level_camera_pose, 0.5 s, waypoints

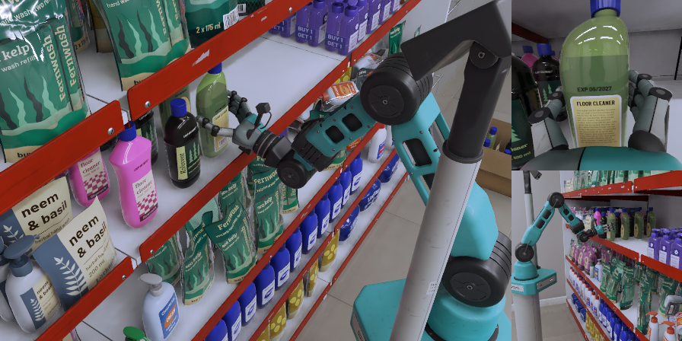R -90 675 1016, -81 -30 51, 53 -1 85, 79, tips 0 -49 122, 19 46 123, 0 45 123, -19 44 123. Camera 1188, 0 64 77, 100 0 0
R477669504419470551553499585079t500500500i500500500m500500500r500500500

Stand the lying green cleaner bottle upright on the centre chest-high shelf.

R477669504419470551553499585106t500485500i500535490m500516501r500539488
